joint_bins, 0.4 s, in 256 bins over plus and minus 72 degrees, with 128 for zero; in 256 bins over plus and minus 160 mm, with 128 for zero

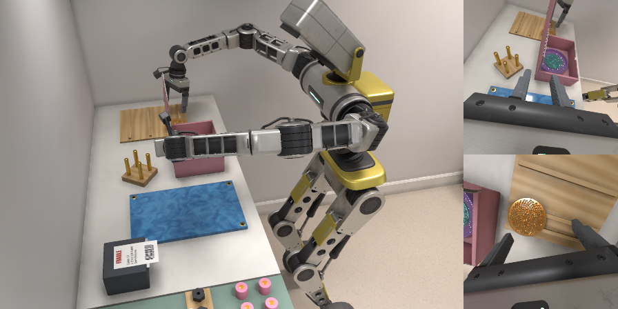R joints 107 61 -115 75 104 -72 -17, 525 -417 93, 17 9 -98, 47 -88 0, 110. L joints 109 23 -126 55 0 66 -88, 580 47 217, -3 -85 -53, -100 3 0, 36. Torso joints 388. Base. Camera 656 1085 934, -19 -78 -59, -97 24 0

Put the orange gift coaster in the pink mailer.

118 124 128 134 124 140 137 254 128 128 128 128 128 128 128 84 128 128 128 128
